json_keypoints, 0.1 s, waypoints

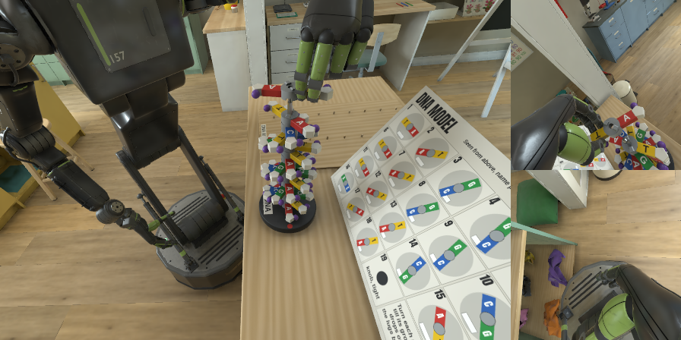R 121 -144 545, 10 87 -48, 43 -47 -77, 96, tips 15 -12 123, 21 106 124, 4 106 125, -13 107 122, -28 104 102. L 529 77 1143, -7 -5 -100, -48 88 -1, 11, tips 15 -34 123, 24 -60 125, 6 -60 125, -10 -42 56, -22 -42 51. Base. Camera 713 -194 1307, -54 45 -71, 69 71 -8
{"right": {"points": [108.8, -248.5, 602.8, 96.1, -116.4, 589.9, 145.7, -171.3, 500.5], "thumb": [15.0, -12.1, 123.1], "index": [21.1, 105.7, 124.2], "middle": [4.0, 106.3, 125.3], "ring": [-12.5, 106.7, 121.6], "little": [-28.1, 104.4, 102.2]}, "left": {"points": [537.2, 82.9, 1262.5, 521.5, 90.8, 1142.8, 536.3, 63.8, 1143.1], "thumb": [14.7, -34.2, 123.3], "index": [23.8, -59.9, 125.1], "middle": [6.3, -60.1, 124.7], "ring": [-10.4, -42.4, 55.9], "little": [-22.1, -42.0, 51.2]}, "base": [0.0, 0.0, 0.000]}

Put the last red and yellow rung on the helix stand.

{"right": {"points": [108.6, -248.6, 602.8, 96.0, -116.6, 589.8, 145.7, -171.6, 500.5]}, "left": {"points": [533.2, 87.1, 1259.9, 520.6, 90.5, 1140.2, 530.3, 73.0, 1140.4], "thumb": [16.9, -51.3, 116.6], "index": [22.5, -50.4, 121.8], "middle": [6.0, -51.2, 120.5], "ring": [-9.7, -41.9, 56.3], "little": [-21.7, -42.0, 51.3]}, "base": [0.1, -0.1, 0.000]}
